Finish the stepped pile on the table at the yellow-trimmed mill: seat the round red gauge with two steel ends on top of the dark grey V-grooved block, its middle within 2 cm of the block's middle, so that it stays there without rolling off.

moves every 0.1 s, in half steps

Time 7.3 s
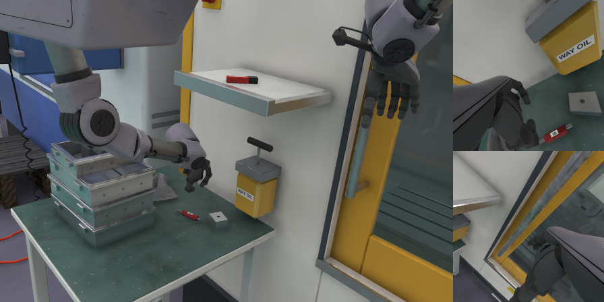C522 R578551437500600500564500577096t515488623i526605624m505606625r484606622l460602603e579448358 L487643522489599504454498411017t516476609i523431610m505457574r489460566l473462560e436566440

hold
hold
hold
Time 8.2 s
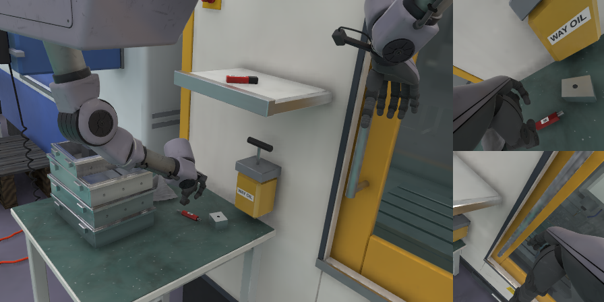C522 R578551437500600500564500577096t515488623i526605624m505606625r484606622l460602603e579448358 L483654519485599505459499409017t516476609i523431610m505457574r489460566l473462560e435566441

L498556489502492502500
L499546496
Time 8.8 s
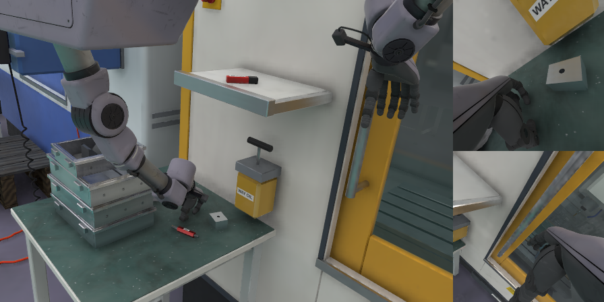C522 R578551437500600500564500577096t515488623i526605624m505606625r484606622l460602603e579448358 L483665517484598506463499407017t516476609i523431610m505457574r489460566l473462560e438564450

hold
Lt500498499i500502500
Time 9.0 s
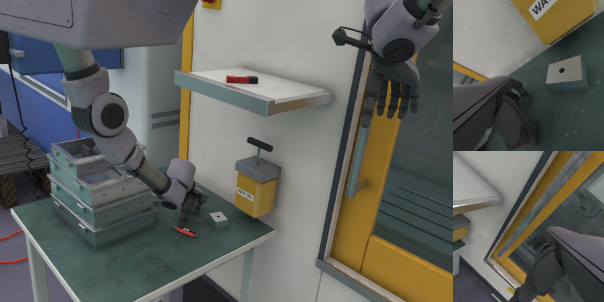C522 R578551437500600500564500577096t515488623i526605624m505606625r484606622l460602603e579448358 L483666517484599506463499407017t516475609i523431610m505457574r489460566l473462560e438564450

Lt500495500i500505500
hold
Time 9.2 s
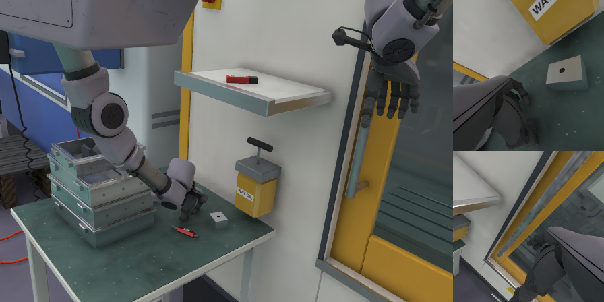C522 R578551437500600500564500577096t515488623i526605624m505606625r484606622l460602603e579448358 L483666517484599506463499407014t516474608i523433610m505457574r489460566l473462560e438564450

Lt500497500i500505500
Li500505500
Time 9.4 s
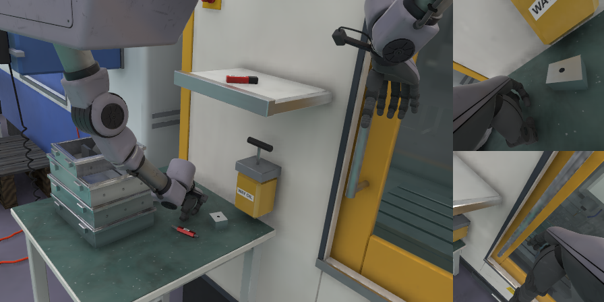C522 R578551437500600500564500577096t515488623i526605624m505606625r484606622l460602603e579448358 L483666517484599506463499407009t516471609i522437610m505457574r489460566l473462560e438564450

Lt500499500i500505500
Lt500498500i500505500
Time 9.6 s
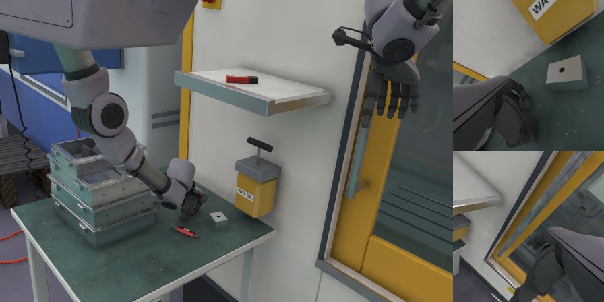C522 R578551437500600500564500577096t515488623i526605624m505606625r484606622l460602603e579448358 L483666517484599506463499407008t516471609i522440610m505457574r489460566l473462560e438564450

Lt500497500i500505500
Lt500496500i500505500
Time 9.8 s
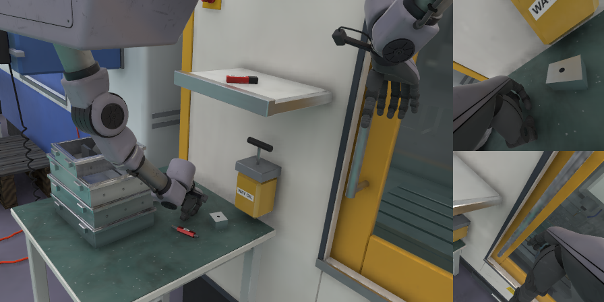C522 R578551437500600500564500577096t515488623i526605624m505606625r484606622l460602603e579448358 L483666517484599506463499407004t516469609i522443610m505457574r489460566l473462560e438564450

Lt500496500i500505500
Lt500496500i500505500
